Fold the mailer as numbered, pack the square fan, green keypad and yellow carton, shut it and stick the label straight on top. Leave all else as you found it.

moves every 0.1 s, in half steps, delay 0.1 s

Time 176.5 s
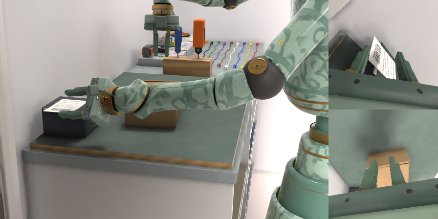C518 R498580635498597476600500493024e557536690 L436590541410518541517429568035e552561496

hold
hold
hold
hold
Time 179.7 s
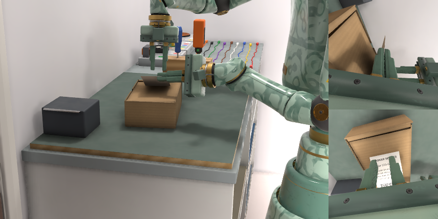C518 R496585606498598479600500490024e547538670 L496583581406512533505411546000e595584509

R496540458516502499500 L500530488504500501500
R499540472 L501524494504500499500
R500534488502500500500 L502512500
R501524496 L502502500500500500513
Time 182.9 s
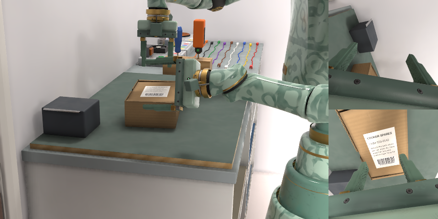C518 R495578595498599484599500490064e541534659 L487575533406511534504409542099e596565469

R513470597494500499500 L481482453
R513470599494500499500 L493492485
R513472599492498500500
R512472591492500500500 L502500500
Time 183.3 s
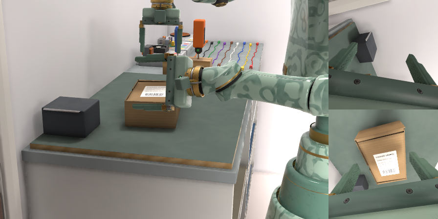C518 R498572615498598479599500490100e548532678 L483571522406511534504409542099e595558463

R509482557
R504494520
hold
hold
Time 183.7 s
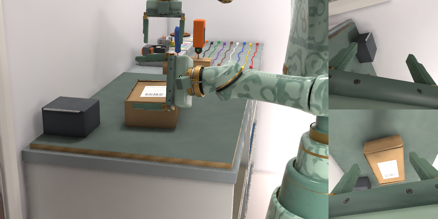C518 R499568628498597475599500490100e554530688 L483571522406511533504409542099e595559463

hold
hold
hold
hold
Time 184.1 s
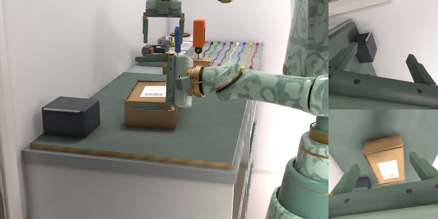C518 R499568628498597476599500490100e553530688 L483571522406511533504409542099e595559463

hold
hold
hold
hold
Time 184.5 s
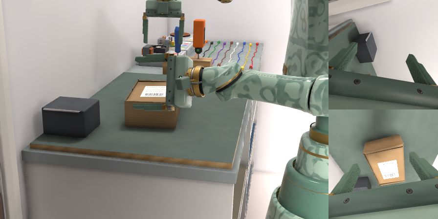C518 R499568628498597476599500490100e553530688 L483571522406511533504409542099e595559463

hold
hold
hold
hold
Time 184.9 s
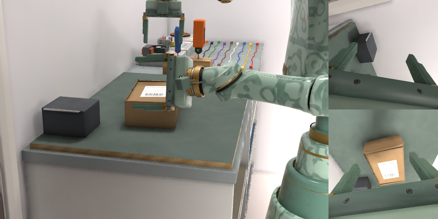C518 R499568628498597476599500490100e553530688 L483571522406511533504409542099e595559463

done
